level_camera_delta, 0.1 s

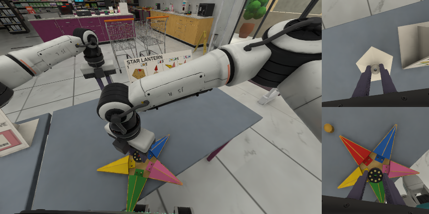R -81 400 147, 1 100 0, 89 -1 -46, 42. L -272 365 451, 0 100 0, 93 0 37, 24. Base. Camera 496, 0 72 70, 100 0 0

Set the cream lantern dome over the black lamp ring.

R500503501500501500486 L500500500500500500489 B500500500
